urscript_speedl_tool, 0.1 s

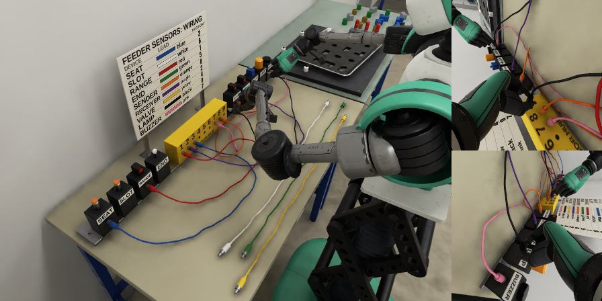R 209 745 1283, -52 73 45, -52 14 -84, 3, tips 15 34 124, 16 59 126, 7 45 62, -10 43 55, -22 42 50. L 39 746 1013, -67 70 23, -53 -23 -82, 2, tips 16 -35 124, 16 -60 125, 6 -45 63, -10 -43 56, -22 -42 50. Base. Camera 840, 0 69 73, 100 1 0

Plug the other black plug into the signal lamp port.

speedl(in_tool([0.037, 0.009, 0.073, -0.06, 0.06, -0.04]), a=5) # right
rq_move(254) # right
set_thumb([0.002, 0.016, -0.006]) # right
set_index([0.007, -0.014, -0.015]) # right
set_middle([0.000, 0.000, 0.000]) # right
set_ring([0.000, 0.000, 0.000]) # right
set_little([0.000, 0.000, 0.000]) # right
speedl(in_tool([0.042, -0.011, 0.079, 0.00, 0.00, 0.00]), a=5) # left
rq_move(255) # left
set_thumb([0.000, 0.000, 0.000]) # left
set_index([0.000, 0.000, 0.000]) # left
set_middle([0.000, 0.000, 0.000]) # left
set_ring([0.000, 0.000, 0.000]) # left
set_little([0.000, 0.000, 0.000]) # left
set_base([0.000, 0.000, 0.00])
